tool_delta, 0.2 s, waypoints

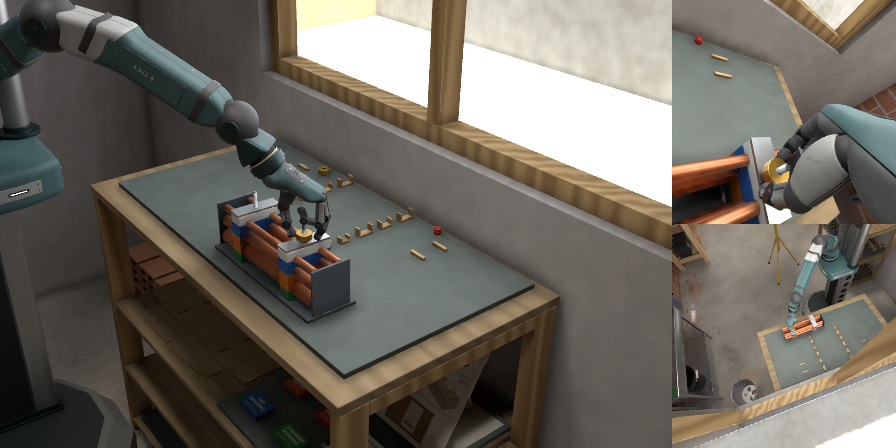R -60 708 1284, -1 100 0, 98 1 -21, 20, tips 16 22 124, 16 69 125, 7 44 71. Base. Camera 853, 0 47 88, 100 1 0

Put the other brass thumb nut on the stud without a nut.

R500500500500500500501t500499500i500504500m499499504
